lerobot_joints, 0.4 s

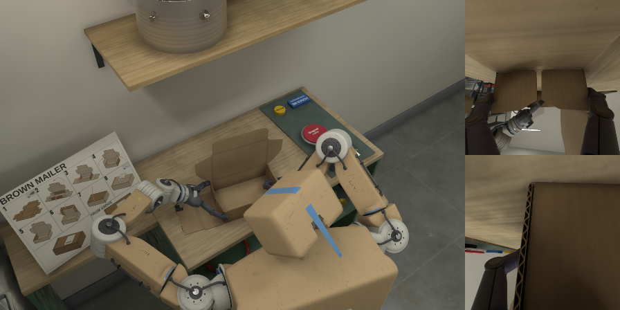R joints 131 -10 -129 128 -70 -36 136, 467 -120 36, 80 1 -60, -2 100 -1, 3, tips 0 -15 141, 0 4 138. L joints 107 44 -113 99 -23 32 -17, 447 98 44, 2 -81 -58, 100 2 0, 126, tips 0 76 144, 0 -84 140. Torso joints 330. Base. Camera -386 334 1269, 62 -22 -75, -32 -95 0
{"right_j1.pos": 131.5, "right_j2.pos": -9.6, "right_j3.pos": -129.2, "right_j4.pos": 127.9, "right_j5.pos": -70.5, "right_j6.pos": -35.7, "right_j7.pos": 136.3, "right_grip.pos": 2, "right_thumb_x.pos": 0.0, "right_thumb_y.pos": -15.3, "right_thumb_z.pos": 141.2, "right_index_x.pos": 0.0, "right_index_y.pos": 4.3, "right_index_z.pos": 138.3, "left_j1.pos": 107.1, "left_j2.pos": 44.2, "left_j3.pos": -113.0, "left_j4.pos": 98.9, "left_j5.pos": -22.8, "left_j6.pos": 31.5, "left_j7.pos": -16.7, "left_grip.pos": 100, "left_thumb_x.pos": 0.0, "left_thumb_y.pos": 76.4, "left_thumb_z.pos": 143.9, "left_index_x.pos": 0.0, "left_index_y.pos": -84.4, "left_index_z.pos": 139.6, "t1.pos": 329.7, "forward.pos": 0.0, "left.pos": 0.0, "turn_left.pos": 0.0}

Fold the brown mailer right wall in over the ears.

{"right_j1.pos": 130.9, "right_j2.pos": -9.0, "right_j3.pos": -129.5, "right_j4.pos": 127.8, "right_j5.pos": -69.7, "right_j6.pos": -36.5, "right_j7.pos": 135.4, "right_grip.pos": 0, "right_thumb_x.pos": 0.0, "right_thumb_y.pos": 8.7, "right_thumb_z.pos": 130.4, "right_index_x.pos": 0.0, "right_index_y.pos": -14.9, "right_index_z.pos": 130.0, "left_j1.pos": 107.0, "left_j2.pos": 43.7, "left_j3.pos": -112.9, "left_j4.pos": 98.6, "left_j5.pos": -22.7, "left_j6.pos": 31.6, "left_j7.pos": -16.7, "left_grip.pos": 100, "left_thumb_x.pos": 0.0, "left_thumb_y.pos": 64.9, "left_thumb_z.pos": 147.8, "left_index_x.pos": 0.0, "left_index_y.pos": -64.2, "left_index_z.pos": 146.7, "t1.pos": 329.3, "forward.pos": 0.0, "left.pos": 0.3, "turn_left.pos": 0.0}
